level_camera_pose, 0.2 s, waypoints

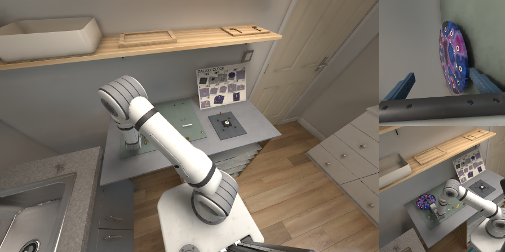R -350 623 564, -27 27 92, 8 96 -26, 110. Base. Head -21 50. Camera 705, 0 76 65, 100 0 0
R412656391473527592508596474110 B500500500 E500500

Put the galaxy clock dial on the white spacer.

R411657395473527592508596474110
